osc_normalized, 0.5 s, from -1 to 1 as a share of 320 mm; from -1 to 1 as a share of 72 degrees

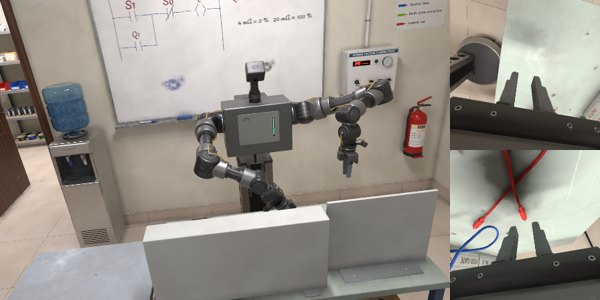R 506 97 53, 3 60 -80, -100 5 0, 25. L 400 360 211, 0 0 -100, 100 0 0, 24. Base. Camera 1724 -261 960, -92 4 -39, 8 99 -9

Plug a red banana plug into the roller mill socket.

[-0.001, 0.023, -0.099, 0.000, 0.001, -0.006, 0.54, 0.000, 0.000, 0.000, 0.000, 0.000, 0.000, 0.56, 0.000, 0.000, 0.000]
